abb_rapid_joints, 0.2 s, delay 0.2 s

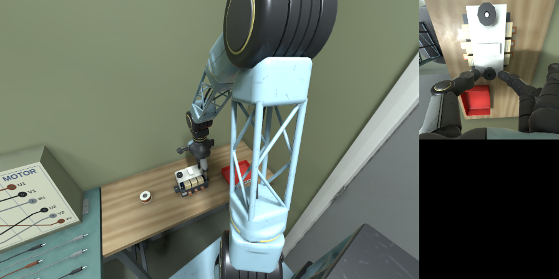R joints 41 14 24 132 -10 34 7, 498 -151 973, 3 0 -100, 96 -28 3, 38, tips 0 -32 175, 30 121 160, 0 30 178, -30 120 161. Torso joints 488. Camera 8 153 1648, 61 -44 -66, -59 -81 0
MoveAbsJ [40.9,14.5,23.9,131.9,-10.1,33.7,7.0], vmax, fine, tool0;
g_MoveTo 38.0;
Set_thumb [0.0,-31.6,175.3];
Set_index [30.3,121.1,160.0];
Set_middle [0.0,29.7,177.7];
Set_ring [-30.3,120.0,161.2];
Set_torso [488.3];

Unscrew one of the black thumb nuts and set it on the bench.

MoveAbsJ [31.5,13.5,14.1,131.5,-7.0,34.4,46.3], vmax, fine, tool0;
Set_thumb [0.0,-31.5,176.2];
Set_index [30.3,123.5,157.7];
Set_middle [0.0,30.2,177.6];
Set_ring [-30.3,124.5,157.2];
